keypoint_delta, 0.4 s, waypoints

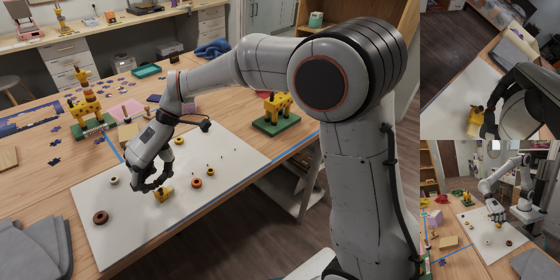R -193 529 462, -5 100 -3, -76 -5 -64, 0, tips 24 52 154, 26 79 157, 9 64 89, -14 61 80, -31 60 72. Base. Camera 586, -4 63 78, 100 7 0

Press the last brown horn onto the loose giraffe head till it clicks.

R501512500499501502492500496t501506498i501494497m500500500r499500500l501500500 B500500500
